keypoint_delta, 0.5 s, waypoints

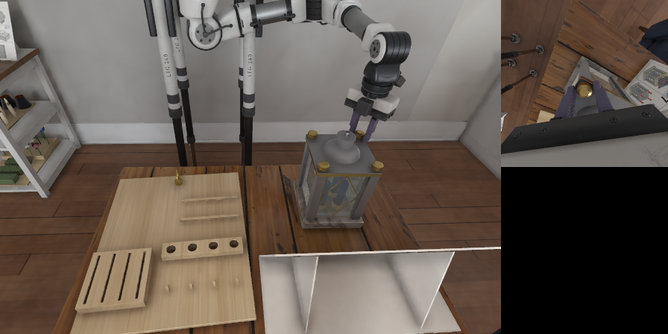R 307 424 613, 0 100 0, 71 0 -70, 33. Base. Camera 646, 2 67 74, 100 -3 0

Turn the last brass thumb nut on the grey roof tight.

R500500500524500478475500522 B500500500
